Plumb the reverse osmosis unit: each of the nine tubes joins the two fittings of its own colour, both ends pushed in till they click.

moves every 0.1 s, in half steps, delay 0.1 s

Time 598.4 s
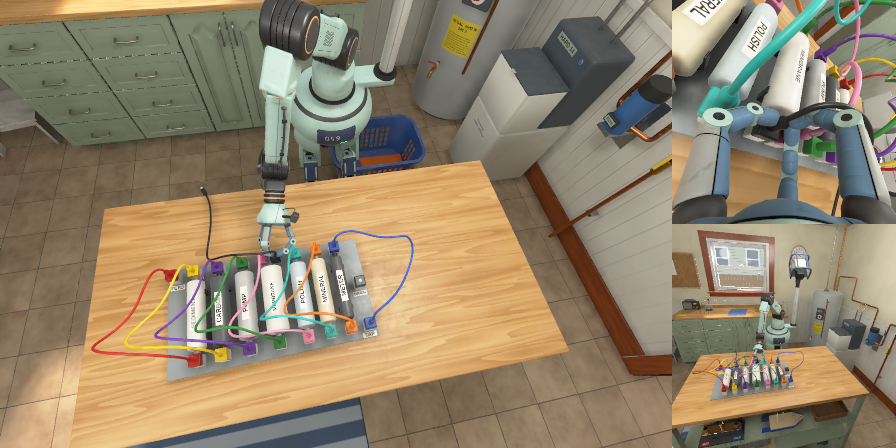C564 R462715327500550413404476487009t500486634i510508631m500510631e477603408

R496518502
R496510502
R498510503
R498510503
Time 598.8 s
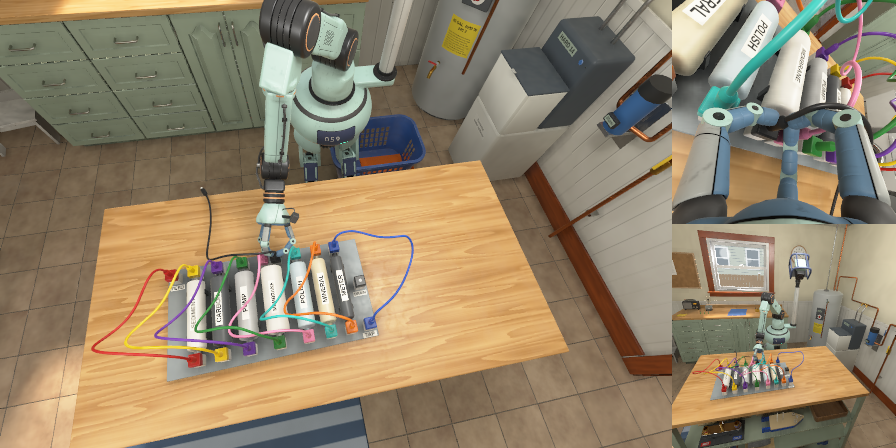C564 R462715327500551414404476486007t500485635i509507632m499510631e478602410

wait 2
R498508503t500523481i476484476m517485477
R498506503t500508494i492494494m503494494
R498500503t500487503i515507506m480508506
R498496503t500478504i524512507m471513508
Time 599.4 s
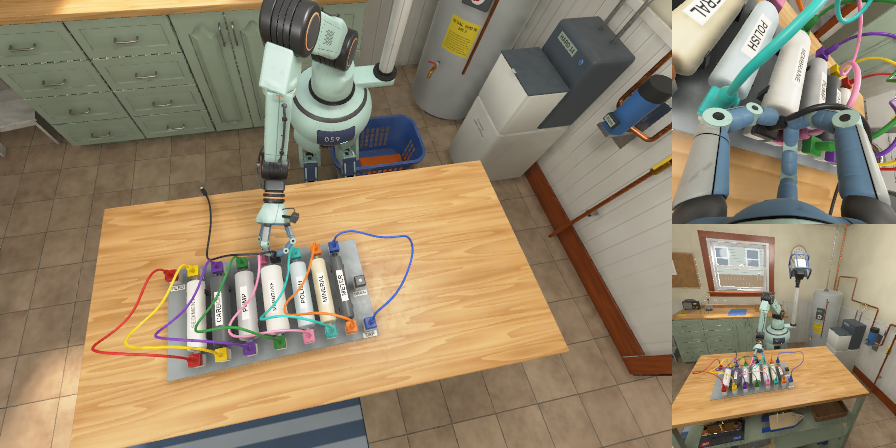C564 R462715327500552414404476486008t500484635i509507632m498510631e478602410

R498496509t500476504i528514507m466511508
R501498518t500487502i525512504m481505504
R504494538t500493501i519509502m492501501
R504486555500500503500t500496500m497499501
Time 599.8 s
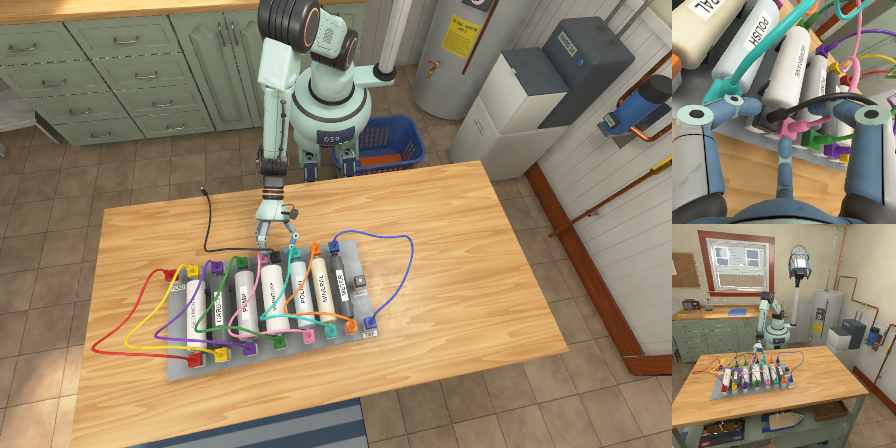C564 R462714332499552415404476486063t500462639i537522640m467520640e478599412

R501478566506500509500t500501500m500499500
R502476568514498518500i503500500
R503474570523494529500i495497500
R499474569530492537500t500500501i491495500
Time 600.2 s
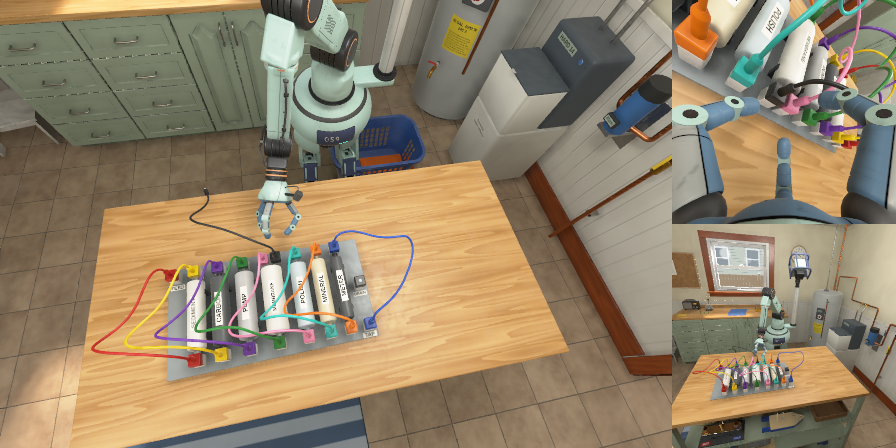C564 R462709344495557418407467483067t500462639i543524640m467519640e480592418

R488476570534492538500i491496500
R472480569537492537500i494497499
R448490561541494533500
R428500551543494529500
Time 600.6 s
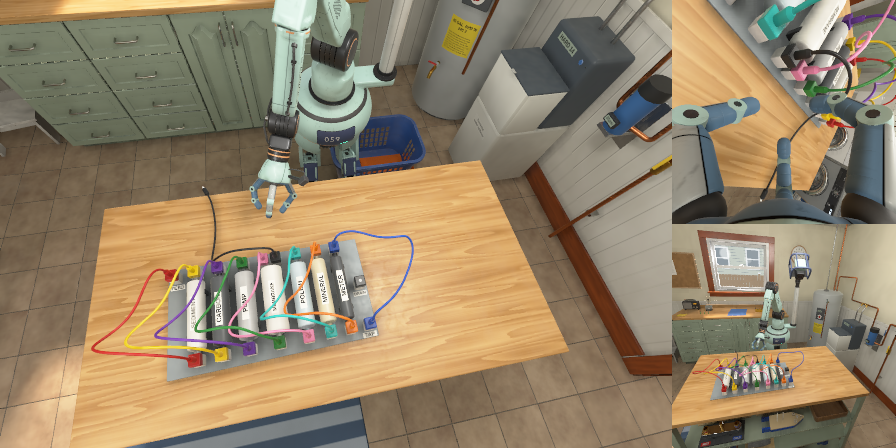C564 R455705361479574436422448465060t500462640i534519640m467519640e487580433

R418506544543494522500
R414508539543494517500
R435506527533496509500
R461504516520498503500
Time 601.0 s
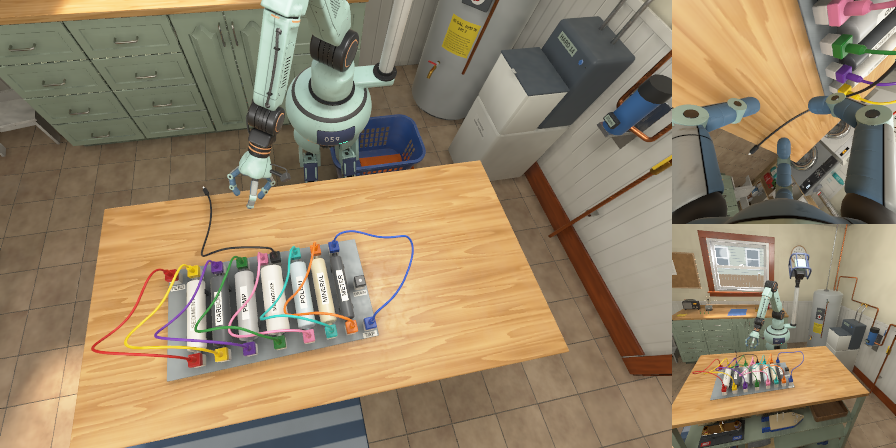C564 R439706369471586457431450447060t500462640i533519639m467519640e484579435

R478502509512498501500
R477502511510498500500
R472502511510500503500
R473502510510500503500
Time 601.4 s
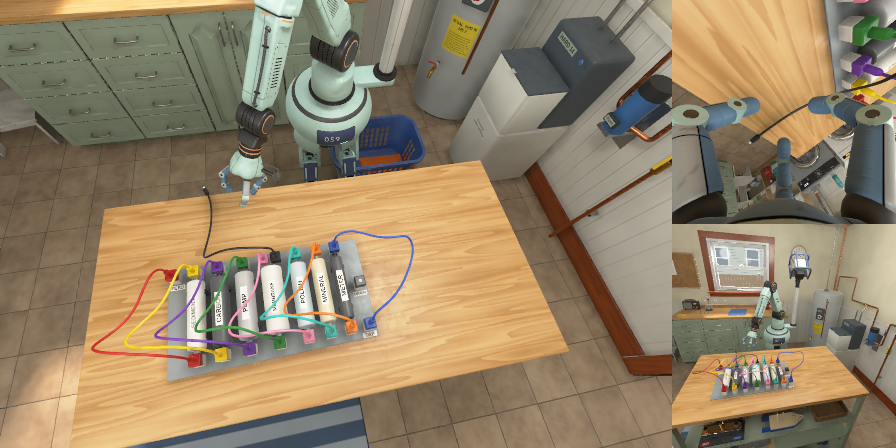C564 R435707371471588463432454443060t500462640i533519639m467519640e482580435

R477502511510500503500
R478500509510500503500
R474502511512498501500
R451506519521494498500
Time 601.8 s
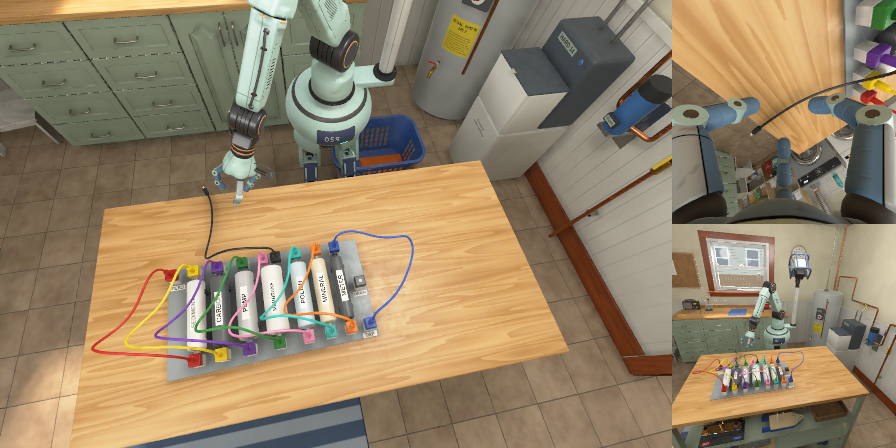C564 R430707373470591470433458439060t500462640i533519639m467519640e480581434

R425514527532490494500
R416524523534488488500
R422536515530486483500
R429546505524484478500
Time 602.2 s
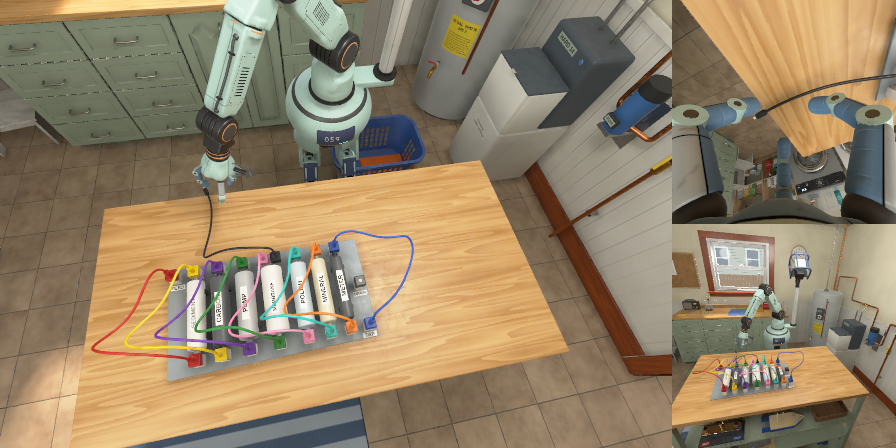C564 R415712378478597488436477427060t500462640i533519639m467519640e471586430

R437552498517482473500
R451546496512482477500
R465532497506486482500
R481518499503492490500
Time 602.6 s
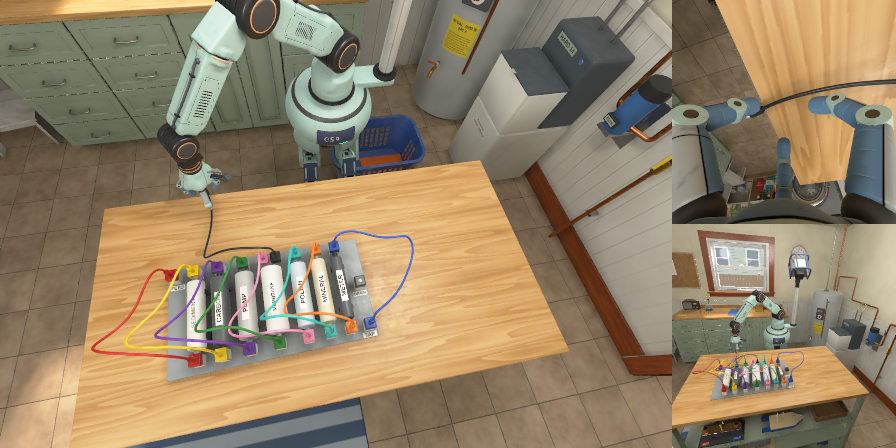C564 R403722378496600499444497417060t500462640i533519639m467519640e456600423

R491508498
hold
R500502500500500500500
hold
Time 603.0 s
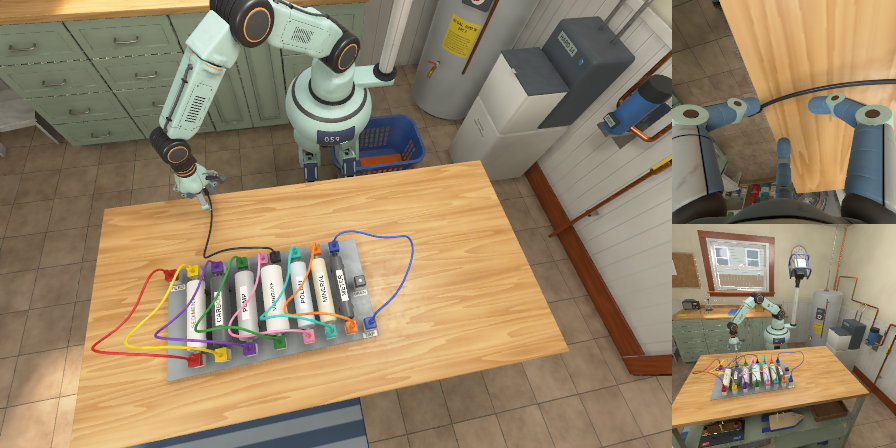C564 R401723378499600500446500416060t500462640i533519639m467519640e452605422

hold
hold
R499500502500512500500t500505496i490495493m510495493
R500502503500526500500t500511493i489494493m511494493
R500506503500534500500i490495495
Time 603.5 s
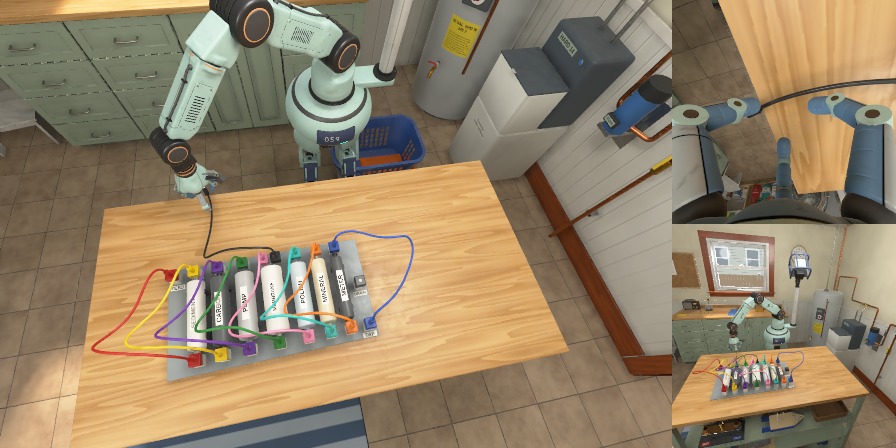C564 R401723378499600500443500418056t500463639i531518638m469518638e452605422

R502508504500536500500t500507496i494496498m507496498
R502512504500538500500i495497499
R502514504500536500500t500503500
R502514504500534500500t500503500i498499500m502499500
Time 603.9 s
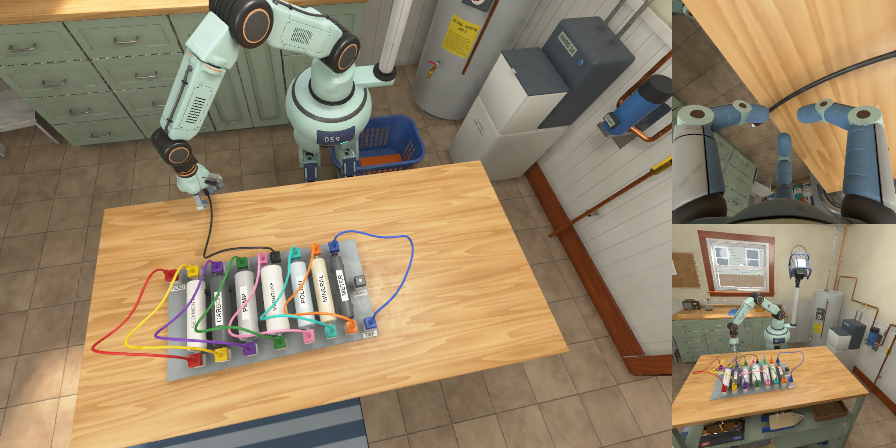C564 R401725379499600500424500436032t500474633i521512633m480512633e451605422

R502516504498534499500t500504500
R500518503498524499500t500504499i499499499m502499499
R499520502500514500500t500505498i495497497m505497497
R500520500500508500500t500501500i500500501m499500500
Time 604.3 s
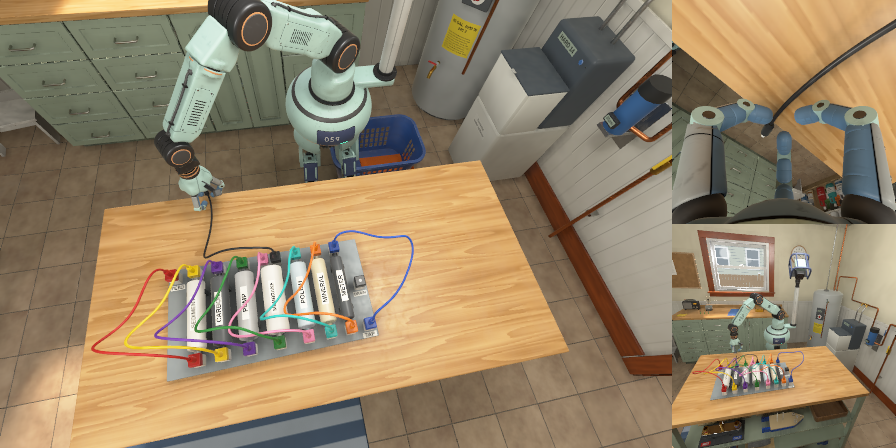C564 R402729380500600500411500455027t500478632i519511632m482511633e450607422

R500518500t500499501i501501501m498501501
R500516500
R500514500
R500512500
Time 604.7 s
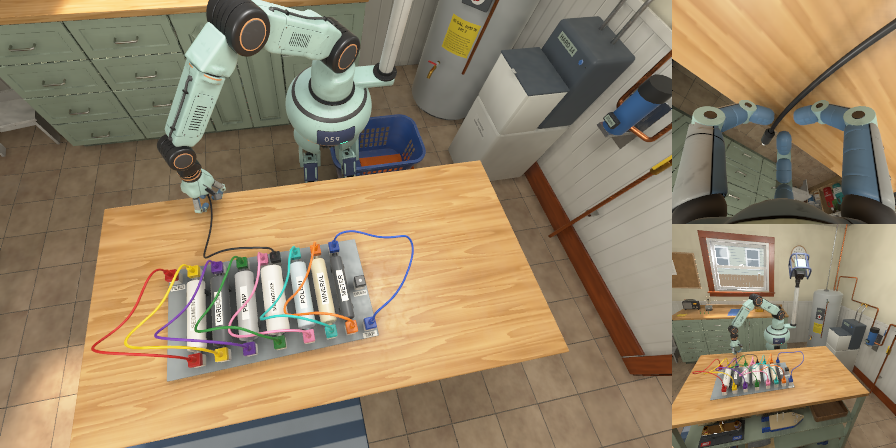C564 R402733380500600500409500458026t500479632i518510632m482511632e449609421

R500508500
R500504500
hold
hold
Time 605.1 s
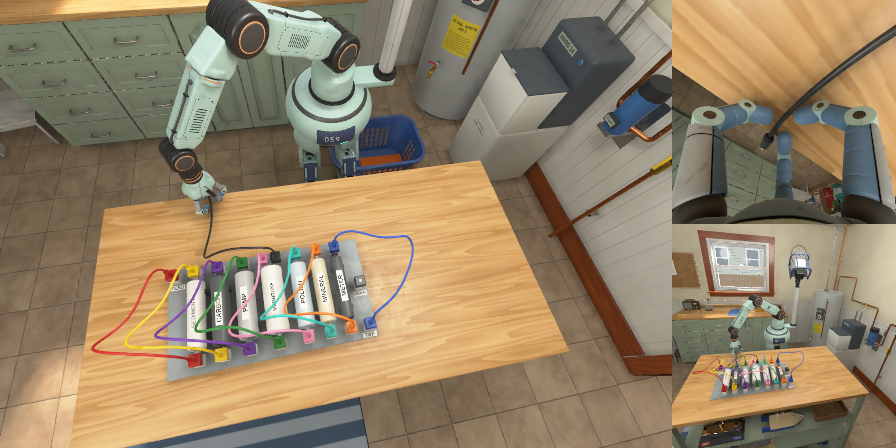C564 R402735380500600500409500458026t500479633i518511632m481511632e449610420

Rt500505500i496498500m504498500
hold
R500502500t500505500i496498500m504497500
Rt500504500i496497500m504497500
Rt500504500i496497500m504497500
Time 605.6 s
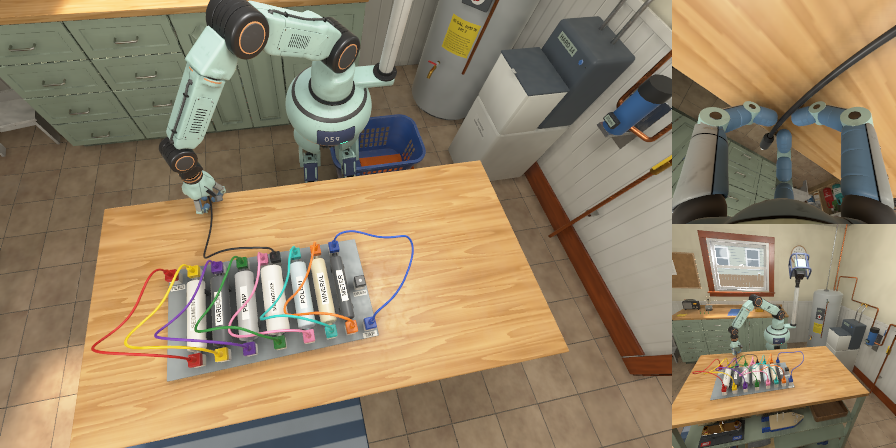C564 R402735380500600500409500458018t500484633i515509632m485509633e448610420

Rt500504500i496497500m505498500
Rt500504500i495497500m505498500
Rt500505500m505497500
Rt500506499i494497499m505497499
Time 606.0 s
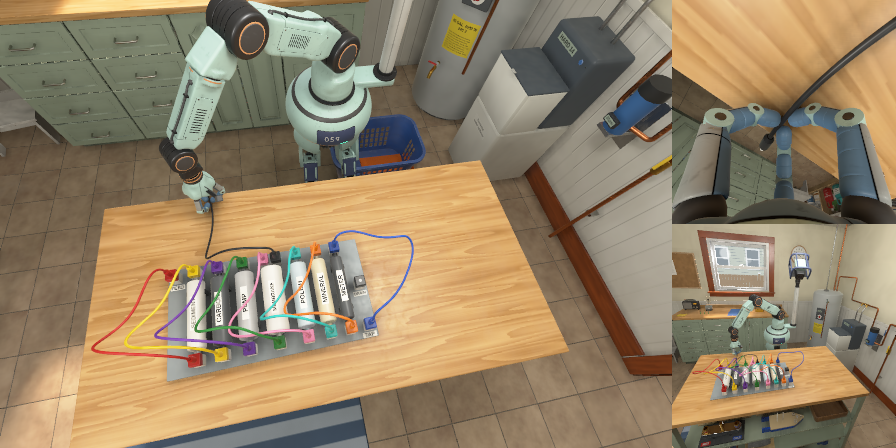C564 R402735380500600500409500458009t500488634i511507634m490507633e448610420

Rt500501499i498499499m506496499
Rt500504497i495497497m504497497
Rt500507495i492495494m508495494
Rt500510494i489493492m510494492
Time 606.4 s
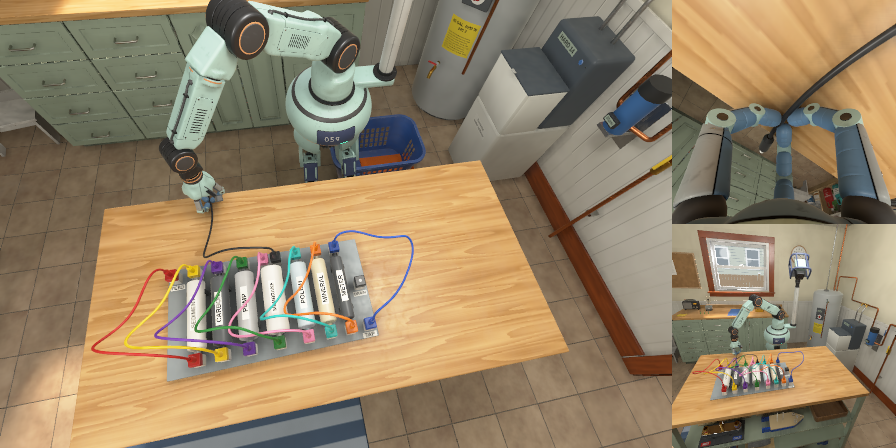C564 R402735380500600500409500458007t500488634i511506634m491505635e448610420

Rt500509494i489494492m510494492
hold
hold
R500502500
